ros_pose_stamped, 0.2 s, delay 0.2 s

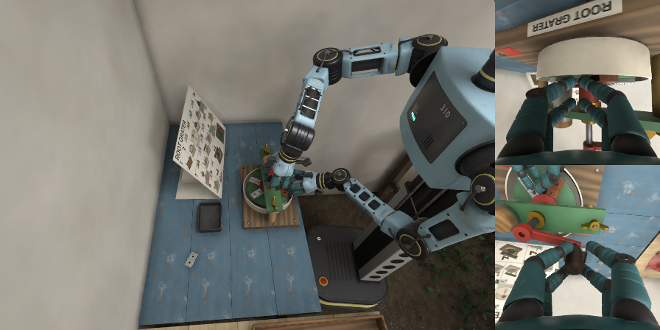R 495 27 215, 25 5 -97, -21 98 0, 17, tips 18 -13 131, 19 20 133, -19 7 129, -19 -14 131. L 426 -74 67, 86 -20 -48, 22 98 0, 2, tips 19 9 131, 19 -10 131, -19 -10 131, -19 10 131. Base. Camera 561 535 959, 2 -61 -79, -100 -6 2
right_pose: {position: {x: 0.4947, y: 0.0271, z: 0.2149}, orientation: {x: -0.106, y: 0.986, z: 0.013, w: 0.129}}
right_gripper: {position: 0.0169}
right_thumb: {thumb_x: 0.0185, thumb_y: -0.0130, thumb_z: 0.1309}
right_index: {index_x: 0.0186, index_y: 0.0201, index_z: 0.1329}
right_middle: {middle_x: -0.0186, middle_y: 0.0073, middle_z: 0.1292}
right_ring: {ring_x: -0.0186, ring_y: -0.0136, ring_z: 0.1314}
left_pose: {position: {x: 0.4264, y: -0.0737, z: 0.0665}, orientation: {x: 0.095, y: 0.854, z: -0.058, w: 0.509}}
left_gripper: {position: 0.0022}
left_thumb: {thumb_x: 0.0188, thumb_y: 0.0087, thumb_z: 0.1313}
left_index: {index_x: 0.0186, index_y: -0.0096, index_z: 0.1310}
left_middle: {middle_x: -0.0186, middle_y: -0.0098, middle_z: 0.1312}
left_ring: {ring_x: -0.0186, ring_y: 0.0098, ring_z: 0.1309}
base: {forward: 0.0000, left: 0.0000, turn_left: 0.000}

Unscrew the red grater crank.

right_pose: {position: {x: 0.3986, y: -0.0644, z: 0.2159}, orientation: {x: -0.105, y: 0.986, z: 0.015, w: 0.127}}
right_gripper: {position: 0.0100}
right_thumb: {thumb_x: 0.0185, thumb_y: -0.0128, thumb_z: 0.1308}
right_index: {index_x: 0.0186, index_y: 0.0139, index_z: 0.1310}
right_middle: {middle_x: -0.0186, middle_y: 0.0127, middle_z: 0.1312}
right_ring: {ring_x: -0.0186, ring_y: -0.0137, ring_z: 0.1312}
left_pose: {position: {x: 0.4260, y: -0.0732, z: 0.0656}, orientation: {x: 0.096, y: 0.853, z: -0.058, w: 0.509}}
left_gripper: {position: 0.0040}
left_thumb: {thumb_x: 0.0195, thumb_y: 0.0110, thumb_z: 0.1321}
left_index: {index_x: 0.0186, index_y: -0.0098, index_z: 0.1312}
left_ring: {ring_x: -0.0186, ring_y: 0.0101, ring_z: 0.1312}
